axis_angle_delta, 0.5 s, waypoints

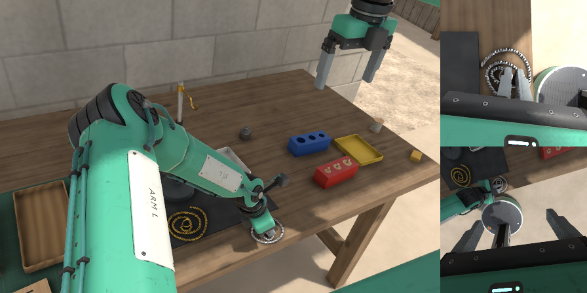R 536 -259 440, 0 0 -100, 0 -100 0, 110. L 526 -174 12, -3 -50 -87, -100 8 -1, 9. Camera 68 241 742, 69 -36 -62, -39 -92 10

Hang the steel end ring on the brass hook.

right position: 0.0 0.0 0.0; rotation: -0.69 -0.71 -0.12 0.1
left position: -0.7 0.1 0.1; rotation: 0.79 0.45 -0.42 0.2; gripper: 0.9
